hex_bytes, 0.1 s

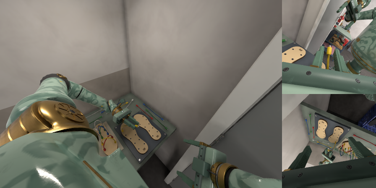R 161 400 123, -31 76 57, -38 45 -81, 100. L -33 471 302, 81 12 -57, -52 -31 -80, 26. Base. Head 46 39. Camera 631, 0 63 78, 100 0 0

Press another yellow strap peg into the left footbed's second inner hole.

800800800800800800174800800800800800800FFC800800800800800
